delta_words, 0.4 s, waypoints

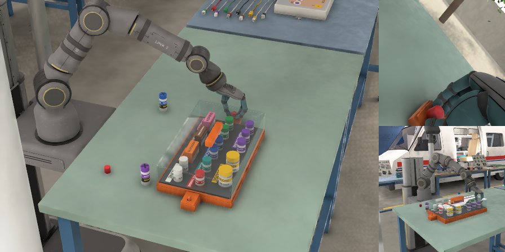R 127 1080 1592, 1 100 1, 98 -1 -18, 16, tips 13 24 104, 18 53 106, 3 51 106. Camera 1120, 0 58 82, 100 1 0

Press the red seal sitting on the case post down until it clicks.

R right 1 up 18 tipaway 0 open 5t500498500i499504500m500506500
